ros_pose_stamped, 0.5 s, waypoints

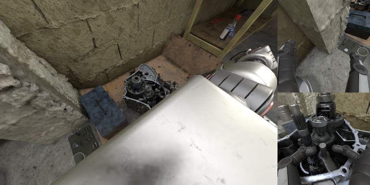R 344 -419 263, 69 68 -25, 70 -72 0, 34, tips 0 -25 129, 23 103 129, 0 26 131, -23 99 132. L 472 580 503, 59 -54 -60, -79 -55 -28, 126, tips 0 76 145, 23 -74 147, 0 -74 147, -23 -74 147. Base. Camera 105 -42 922, 42 -32 -85, -61 -79 0
right_pose: {position: {x: 0.3445, y: -0.4194, z: 0.2629}, orientation: {x: -0.731, y: -0.298, z: -0.568, w: 0.231}}
right_gripper: {position: 0.0338}
right_thumb: {thumb_x: 0.0000, thumb_y: -0.0251, thumb_z: 0.1286}
right_index: {index_x: 0.0230, index_y: 0.1029, index_z: 0.1289}
right_middle: {middle_x: 0.0000, middle_y: 0.0263, middle_z: 0.1313}
right_ring: {ring_x: -0.0230, ring_y: 0.0993, ring_z: 0.1321}
left_pose: {position: {x: 0.4723, y: 0.5801, z: 0.5035}, orientation: {x: 0.764, y: -0.466, z: 0.438, w: 0.087}}
left_gripper: {position: 0.1261}
left_thumb: {thumb_x: 0.0000, thumb_y: 0.0757, thumb_z: 0.1449}
left_index: {index_x: 0.0230, index_y: -0.0741, index_z: 0.1465}
left_middle: {middle_x: 0.0000, middle_y: -0.0741, middle_z: 0.1465}
left_ring: {ring_x: -0.0230, ring_y: -0.0741, ring_z: 0.1465}
base: {forward: 0.0000, left: 0.0000, turn_left: 0.000}

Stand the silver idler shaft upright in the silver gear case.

right_pose: {position: {x: 0.3225, y: -0.4409, z: 0.3331}, orientation: {x: -0.763, y: -0.311, z: -0.524, w: 0.216}}
right_gripper: {position: 0.0305}
right_thumb: {thumb_x: 0.0000, thumb_y: -0.0258, thumb_z: 0.1287}
right_index: {index_x: 0.0230, index_y: 0.1028, index_z: 0.1290}
right_middle: {middle_x: 0.0000, middle_y: 0.0233, middle_z: 0.1313}
right_ring: {ring_x: -0.0230, ring_y: 0.1026, ring_z: 0.1288}
left_pose: {position: {x: 0.4722, y: 0.5802, z: 0.5033}, orientation: {x: 0.764, y: -0.466, z: 0.438, w: 0.087}}
base: {forward: 0.0000, left: 0.0001, turn_left: 0.000}
